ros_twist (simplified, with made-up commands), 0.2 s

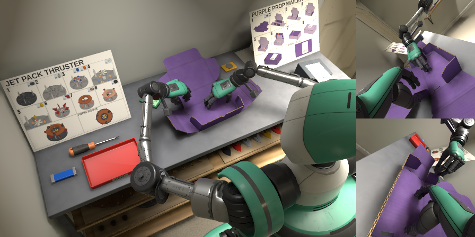R 556 -46 17, 16 0 -99, 14 99 2, 79, tips 13 -1 124, 24 94 125, 6 93 125, -10 41 65, -21 39 58. L 590 120 85, 21 -25 -95, -3 97 -26, 18, tips 15 -30 125, 24 -63 125, 7 -63 125, -10 -40 65, -21 -39 59. Base. Camera -149 503 1035, 55 -27 -79, -43 -90 1

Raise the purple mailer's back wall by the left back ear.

right_twist: {linear: {x: 0.000, y: 0.000, z: 0.000}, angular: {x: 0.00, y: 0.00, z: 0.00}}
right_gripper: {position: 0.078}
right_thumb: {thumb_x: 0.000, thumb_y: 0.000, thumb_z: 0.000}
right_index: {index_x: 0.000, index_y: 0.000, index_z: 0.000}
right_middle: {middle_x: 0.000, middle_y: 0.000, middle_z: 0.000}
right_ring: {ring_x: 0.000, ring_y: 0.000, ring_z: 0.000}
right_little: {little_x: 0.000, little_y: 0.000, little_z: 0.000}
left_twist: {linear: {x: 0.009, y: 0.007, z: -0.052}, angular: {x: -0.15, y: 0.06, z: -0.04}}
left_gripper: {position: 0.010}
left_thumb: {thumb_x: 0.005, thumb_y: -0.042, thumb_z: -0.010}
left_index: {index_x: 0.000, index_y: 0.001, index_z: 0.000}
left_middle: {middle_x: 0.000, middle_y: 0.015, middle_z: -0.005}
left_ring: {ring_x: 0.000, ring_y: 0.000, ring_z: 0.000}
left_little: {little_x: 0.000, little_y: 0.000, little_z: 0.000}
cmd_vel: {linear: {x: 0.000, y: 0.000}, angular: {z: 0.00}}
